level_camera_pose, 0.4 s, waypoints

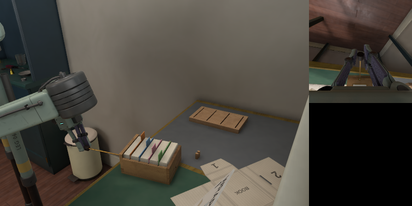R -311 538 817, 30 95 -12, 36 0 93, 19. Base. Camera 568, -2 41 91, 100 5 0
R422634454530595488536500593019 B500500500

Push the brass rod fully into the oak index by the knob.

R425635453530595488536500593000
